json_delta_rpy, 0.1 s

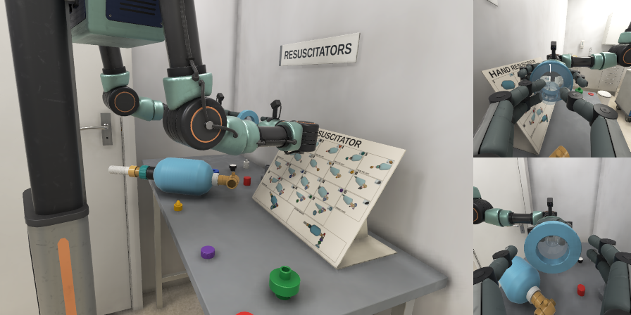R 433 -14 265, 4 100 0, 100 -4 0, 106, tips 0 -62 146, 12 61 146, -12 61 147. L 433 47 266, 0 -100 0, -100 0 0, 20, tips 0 18 144, 12 -17 145, -12 -21 146. Base. Camera -156 -740 396, 58 77 -25, 81 -59 4

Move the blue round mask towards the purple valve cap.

{"right": {"grip": 0.81, "thumb": {"thumb_x": 0.0, "thumb_y": 5.1, "thumb_z": 0.0}, "index": {"index_x": 0.0, "index_y": -4.7, "index_z": 0.0}, "middle": {"middle_x": 0.0, "middle_y": -4.2, "middle_z": 0.0}}, "left": {"grip": 0.04}}
